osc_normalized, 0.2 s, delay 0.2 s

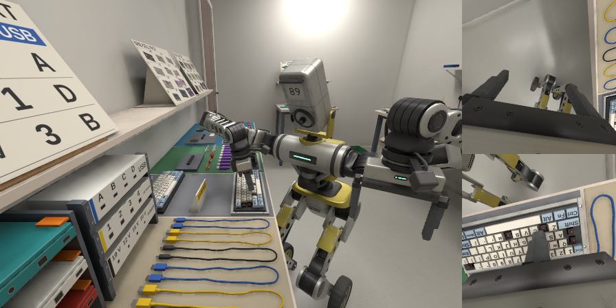R 346 -69 856, -16 17 -97, 72 69 0, 0. L 400 340 954, 0 0 -100, 19 -98 0, 110. Base. Camera 865 384 1239, -64 -68 -35, -72 69 -4

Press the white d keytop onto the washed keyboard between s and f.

[-0.003, -0.004, -0.068, 0.000, 0.000, 0.000, 1.00, 0.000, 0.000, 0.000, 0.000, 0.000, 0.000, -1.00, 0.000, 0.000, 0.000]
